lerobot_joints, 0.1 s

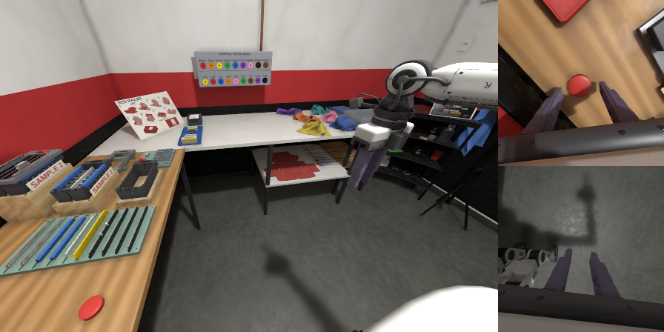R joints 12 113 -7 107 -67 89 17, 344 -480 242, 0 0 -100, -7 -100 0, 35. L joints 73 81 -87 53 -83 77 -73, 361 705 38, 0 0 -100, -70 -72 0, 71. Torso joints 395. Base. Head -26 34. Camera 150 -38 542, 74 -36 -56, -43 -90 0
{"right_j1.pos": 11.6, "right_j2.pos": 112.5, "right_j3.pos": -6.6, "right_j4.pos": 106.6, "right_j5.pos": -67.3, "right_j6.pos": 88.9, "right_j7.pos": 16.9, "right_grip.pos": 27, "left_j1.pos": 73.1, "left_j2.pos": 81.1, "left_j3.pos": -87.2, "left_j4.pos": 52.7, "left_j5.pos": -83.5, "left_j6.pos": 77.5, "left_j7.pos": -73.5, "left_grip.pos": 55, "t1.pos": 394.9, "forward.pos": 0.0, "left.pos": 0.0, "turn_left.pos": 0.0, "pan.pos": -25.7, "tilt.pos": 34.4}

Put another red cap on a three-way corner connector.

{"right_j1.pos": 11.6, "right_j2.pos": 112.5, "right_j3.pos": -6.6, "right_j4.pos": 106.6, "right_j5.pos": -67.3, "right_j6.pos": 88.9, "right_j7.pos": 17.0, "right_grip.pos": 27, "left_j1.pos": 72.5, "left_j2.pos": 80.9, "left_j3.pos": -87.4, "left_j4.pos": 52.5, "left_j5.pos": -83.2, "left_j6.pos": 76.6, "left_j7.pos": -73.6, "left_grip.pos": 55, "t1.pos": 394.8, "forward.pos": 0.0, "left.pos": 0.0, "turn_left.pos": 0.0, "pan.pos": -25.7, "tilt.pos": 34.4}
